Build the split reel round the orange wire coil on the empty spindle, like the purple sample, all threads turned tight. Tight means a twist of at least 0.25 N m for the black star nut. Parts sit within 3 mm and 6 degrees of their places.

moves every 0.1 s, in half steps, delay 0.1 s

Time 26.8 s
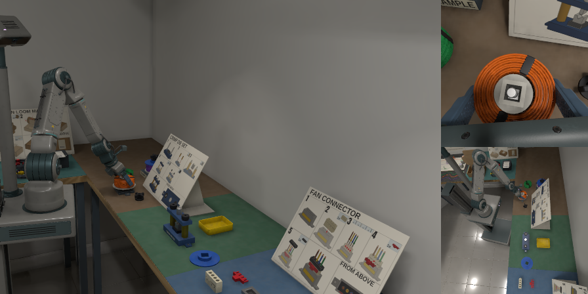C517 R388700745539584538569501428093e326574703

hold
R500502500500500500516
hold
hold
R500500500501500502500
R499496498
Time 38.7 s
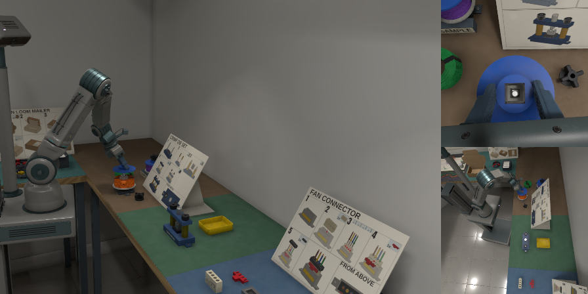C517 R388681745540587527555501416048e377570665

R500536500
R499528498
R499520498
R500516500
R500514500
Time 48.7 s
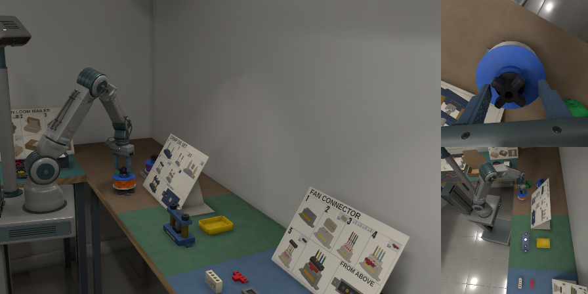C517 R384686745501600500413501548062e370570678

R431500492500458500500
R444502528500458500500
R469502553498458501500
R508500555498458501500
R542500542501458502500
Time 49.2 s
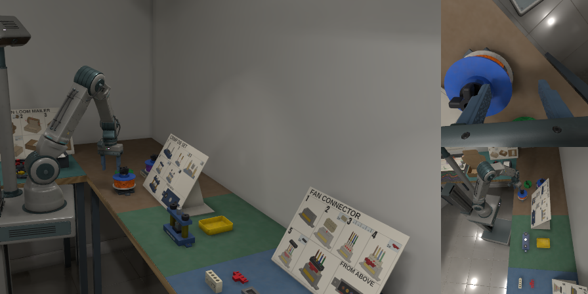C517 R370686745501600500401501513062e369570678

R562500511501460502500
R570500475500460500500
R556500446499458498500
R527502421500458500500
R494502419500460500500
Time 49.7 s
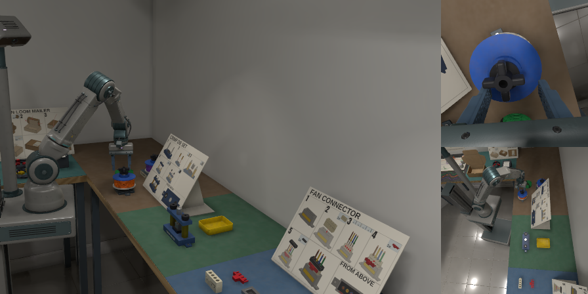C517 R383686746500600500403500476062e378574675

R462502433499460498500
R442502466499460498500
R436500501498460501500e495498504
R457500534498458501500
R487500556500458500500
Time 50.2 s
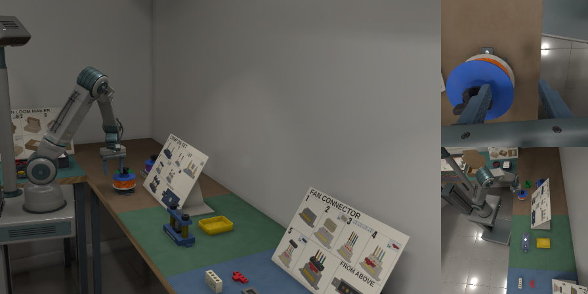C517 R375686733501600501418501443062e375569667

R522500558500458500500
R557500542500460500500
R575500512500460500500
R579502476500460500500
R560500445500458500500
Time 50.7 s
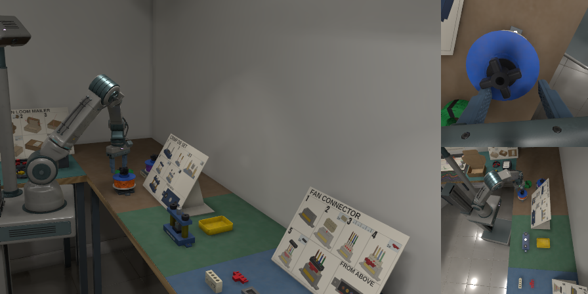C517 R380686744501600500442501419062e385577671

R532502428500458500500
R494500429500460500500e499486442
R462502446499460498500e491486461
R449502479499460498500e494492490
R447500518498458501500e501506519
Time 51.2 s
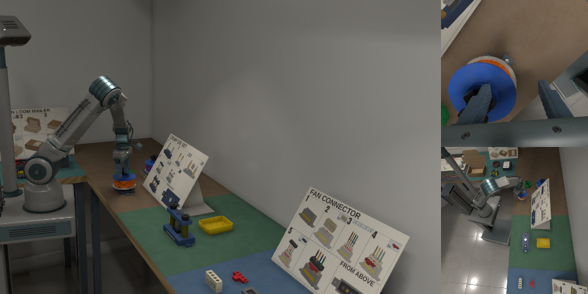C517 R387687729501600501479501402062e388575657

R465500550498458501500e519522538
R496500568500460500500
R531500565500460500500
R562500551500458500500
R578500519500458500500
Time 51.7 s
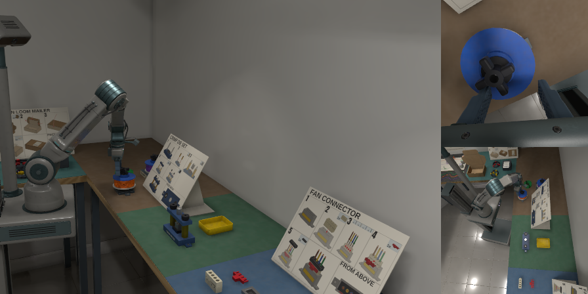C517 R382687740501600500516500401062e393581665

R579502483500460500500
R557502453500460500500
R525500437500460500500
R490500442500460500500
R457500461500458500500e497494471
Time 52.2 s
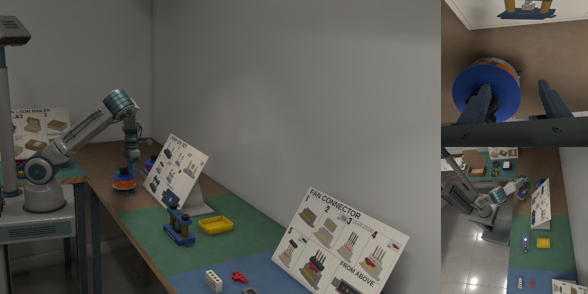C517 R397687735500600501551500414062e400587656

R443502496499458498500e501504502
R445502534499458498500e507514536
R467500560498458501500
R502500572498458501500
R514500559500468500500
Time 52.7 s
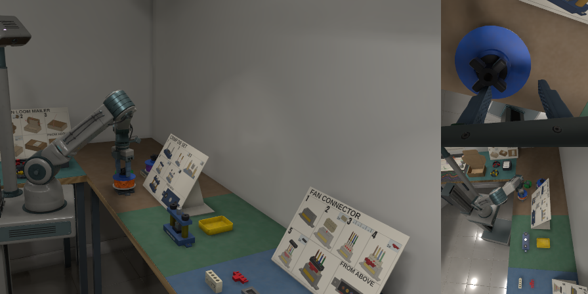C517 R387687736501600500579499439062e402589658

R497500531
R482500509
hold
R497500499
hold
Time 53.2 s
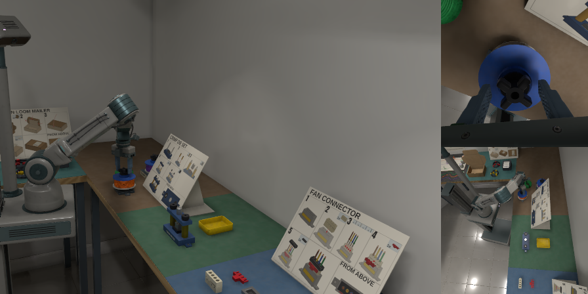C517 R386687744501600501587499451062e403593665

hold
hold
R500500500500500500460
R500500500500500500460
R500500500500500500461
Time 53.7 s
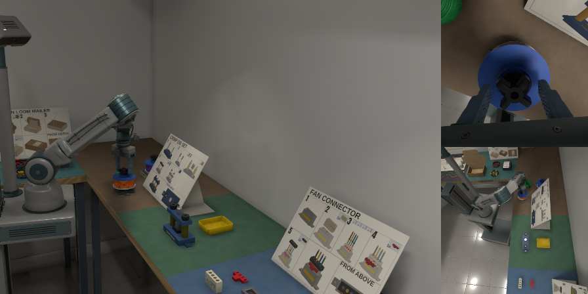C517 R386687744501600501587499451061e403593665

hold
R500500500500504500500
R500500500500532500500
R500500500500562500500
R500500500500580500500
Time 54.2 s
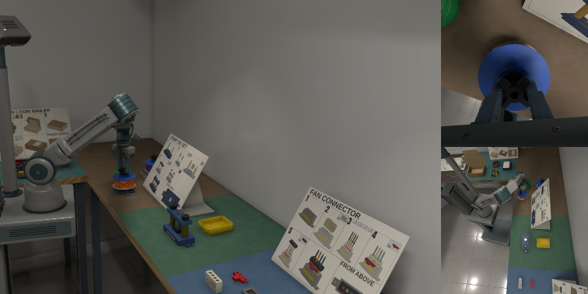C517 R386687744501600501583500444032e402592665

R500500500502582499500
R500500500502582499500e477476507
R500500500502580499500
R500500500502574499500
R500500500502566499500
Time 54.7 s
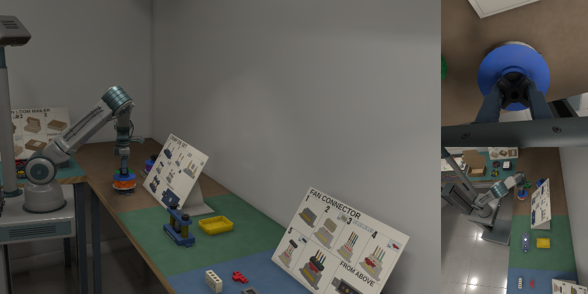C517 R386687744500600500524500403032e396585668

R500500500502552499500
R500500500502538499500
R500500500502524499500
hold
hold
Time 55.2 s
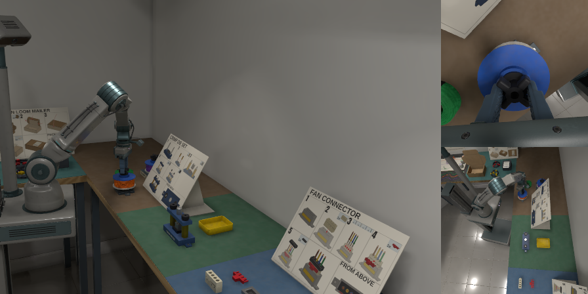C517 R386687744500600500486500401032e392582669

R500500500502506499538
hold
hold
hold
R502498499
